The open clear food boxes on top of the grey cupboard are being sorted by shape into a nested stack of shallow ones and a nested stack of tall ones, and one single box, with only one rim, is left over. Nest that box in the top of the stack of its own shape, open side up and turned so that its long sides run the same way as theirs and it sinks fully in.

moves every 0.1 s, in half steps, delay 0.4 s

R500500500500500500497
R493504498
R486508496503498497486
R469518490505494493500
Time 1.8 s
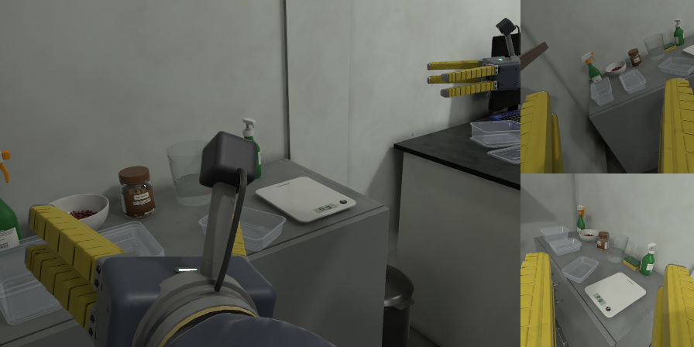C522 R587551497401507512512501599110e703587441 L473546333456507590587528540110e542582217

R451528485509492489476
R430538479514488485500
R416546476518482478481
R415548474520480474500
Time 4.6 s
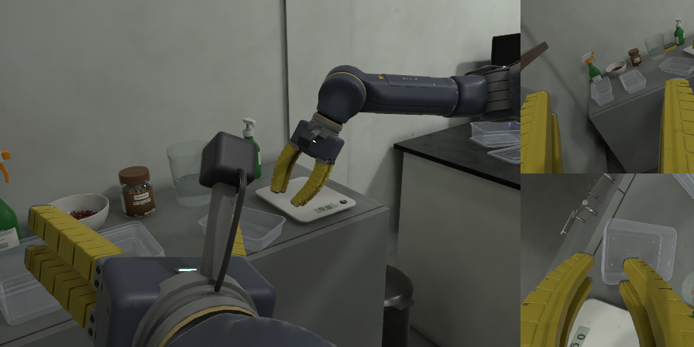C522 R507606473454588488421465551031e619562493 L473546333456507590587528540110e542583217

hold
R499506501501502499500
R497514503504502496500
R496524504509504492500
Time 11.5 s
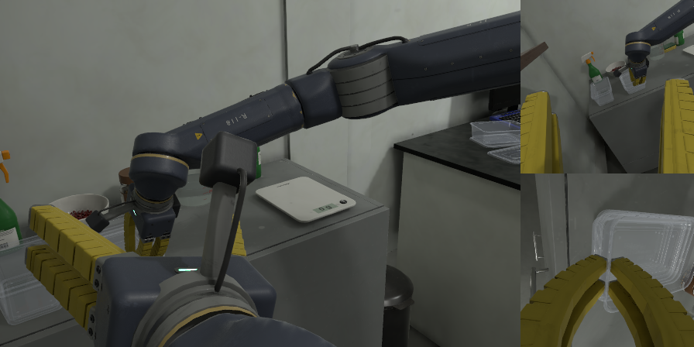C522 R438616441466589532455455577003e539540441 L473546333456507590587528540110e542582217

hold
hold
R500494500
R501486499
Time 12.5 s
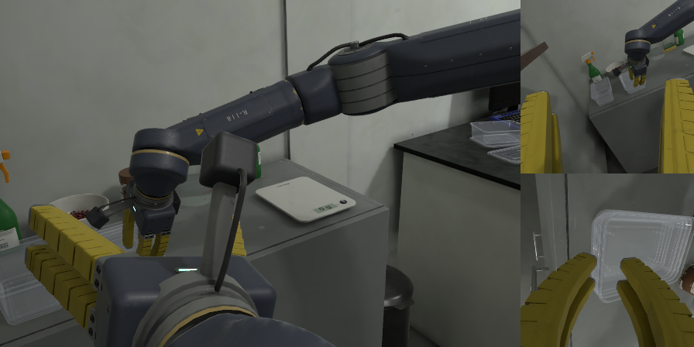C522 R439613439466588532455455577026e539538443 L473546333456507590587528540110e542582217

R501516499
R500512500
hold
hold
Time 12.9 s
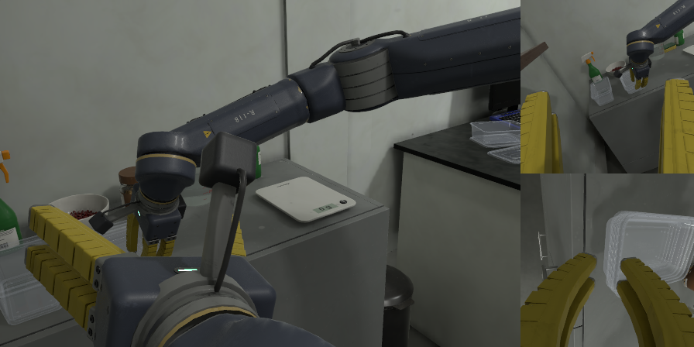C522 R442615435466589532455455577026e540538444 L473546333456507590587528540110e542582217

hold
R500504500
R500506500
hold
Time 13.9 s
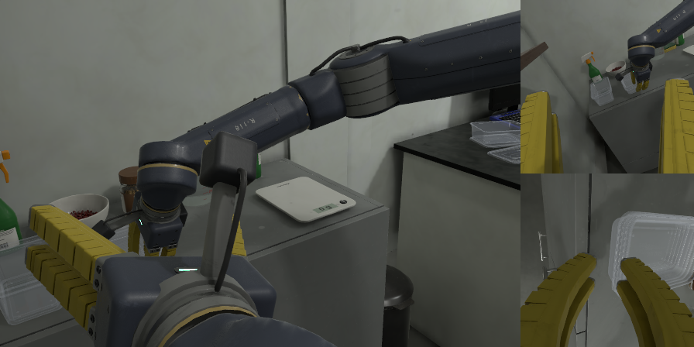C522 R442617435466589532455455577026e540540443 L473546333456507590587528540110e542582217

R524440479500500500517
R530422470
R533412468500500500530
R531414469
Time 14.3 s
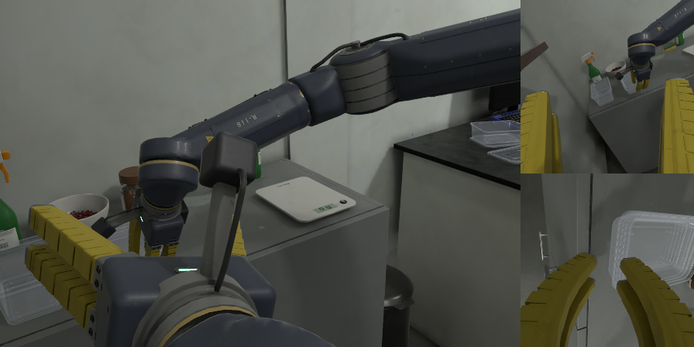C522 R444611433466588532455455577026e541537445 L473546333456507590587528540110e542582217

R528428475500500497533
R520450480
R511468488
R506484495
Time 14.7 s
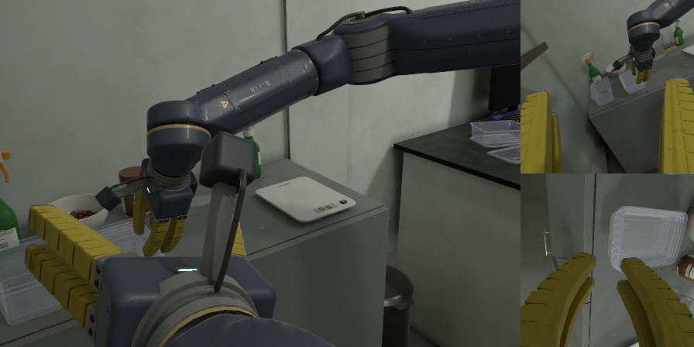C522 R451594427465588532455454577045e542525452 L474546333456507590587528540110e542582217

hold
R500500500
hold
hold
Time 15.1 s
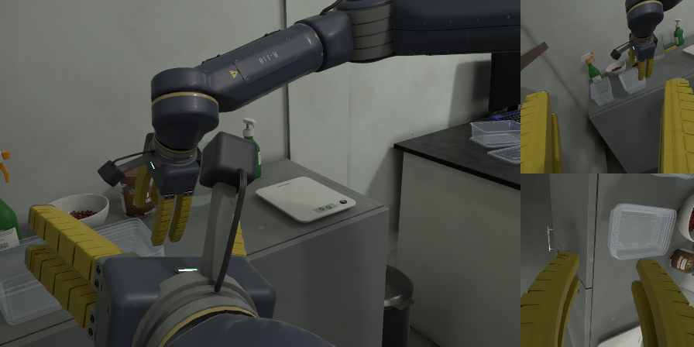C522 R453588424466588532455455577062e542519454 L473546333456507590587528540110e542582217

hold
hold
hold
hold
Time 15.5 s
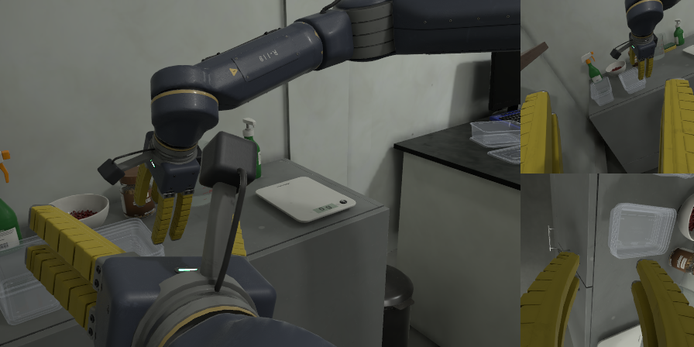C522 R453588424466588532455455577062e542519454 L473546333456507590587528540110e542582217

hold
hold
hold
hold
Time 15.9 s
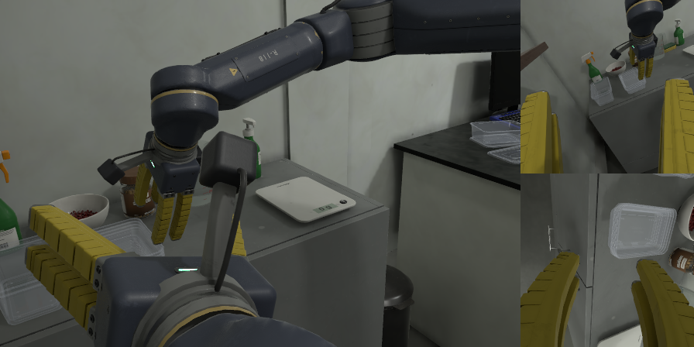C522 R453588424466588532455455577062e542519454 L473546333456507590587528540110e542582217

hold
hold
hold
hold
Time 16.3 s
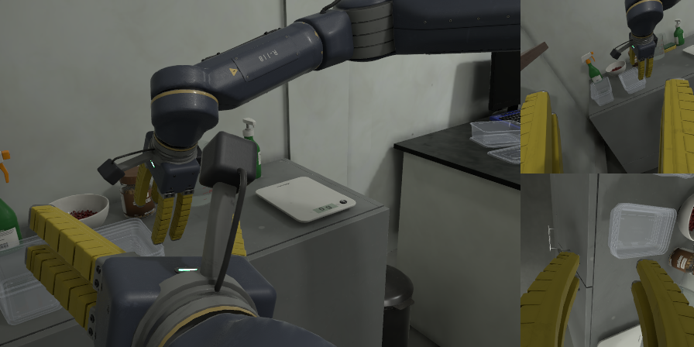C522 R453588424466588532455455577062e542519454 L473546333456507590587528540110e542582217

done
